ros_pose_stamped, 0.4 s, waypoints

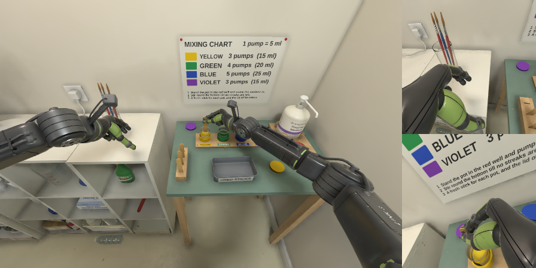R 695 -22 115, 22 86 -47, 97 -26 -2, 0, tips 15 39 125, 23 49 125, 7 52 125, -10 43 56, -22 42 51. L 500 246 194, 23 -40 -89, -86 -51 0, 80, tips 15 1 124, 24 -94 125, 6 -94 125, -10 -40 66, -21 -39 60. Base. Head 0 43. Camera 107 1 578, 73 0 -68, 0 -100 0
right_pose: {position: {x: 0.6947, y: -0.0216, z: 0.1151}, orientation: {x: -0.683, y: -0.517, z: -0.406, w: 0.319}}
right_gripper: {position: 0.0000}
right_thumb: {thumb_x: 0.0148, thumb_y: 0.0388, thumb_z: 0.1247}
right_index: {index_x: 0.0227, index_y: 0.0492, index_z: 0.1252}
right_middle: {middle_x: 0.0068, middle_y: 0.0519, middle_z: 0.1247}
right_ring: {ring_x: -0.0102, ring_y: 0.0428, ring_z: 0.0556}
right_little: {little_x: -0.0221, little_y: 0.0421, little_z: 0.0511}
left_pose: {position: {x: 0.5002, y: 0.2459, z: 0.1938}, orientation: {x: 0.843, y: -0.481, z: 0.207, w: 0.120}}
left_gripper: {position: 0.0795}
left_thumb: {thumb_x: 0.0150, thumb_y: 0.0005, thumb_z: 0.1244}
left_index: {index_x: 0.0242, index_y: -0.0939, index_z: 0.1251}
left_middle: {middle_x: 0.0064, middle_y: -0.0942, middle_z: 0.1255}
left_ring: {ring_x: -0.0100, ring_y: -0.0402, ring_z: 0.0660}
left_little: {little_x: -0.0213, little_y: -0.0389, little_z: 0.0596}
base: {forward: 0.0000, left: 0.0000, turn_left: 0.000}
head: {pan: 0.001, tilt: 0.750}

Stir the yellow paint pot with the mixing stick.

right_pose: {position: {x: 0.6722, y: -0.0196, z: 0.1162}, orientation: {x: -0.684, y: -0.516, z: -0.407, w: 0.317}}
right_thumb: {thumb_x: 0.0183, thumb_y: 0.0558, thumb_z: 0.1186}
right_index: {index_x: 0.0215, index_y: 0.0444, index_z: 0.1231}
right_middle: {middle_x: 0.0062, middle_y: 0.0478, middle_z: 0.1226}
right_ring: {ring_x: -0.0104, ring_y: 0.0427, ring_z: 0.0556}
right_little: {little_x: -0.0217, little_y: 0.0421, little_z: 0.0512}
left_pose: {position: {x: 0.4992, y: 0.2462, z: 0.1943}, orientation: {x: 0.843, y: -0.481, z: 0.208, w: 0.120}}
left_gripper: {position: 0.0797}
left_thumb: {thumb_x: 0.0151, thumb_y: 0.0010, thumb_z: 0.1243}
left_index: {index_x: 0.0242, index_y: -0.0940, index_z: 0.1251}
left_middle: {middle_x: 0.0064, middle_y: -0.0943, middle_z: 0.1255}
left_ring: {ring_x: -0.0100, ring_y: -0.0403, ring_z: 0.0658}
left_little: {little_x: -0.0209, little_y: -0.0389, little_z: 0.0591}
base: {forward: 0.0000, left: 0.0001, turn_left: 0.000}
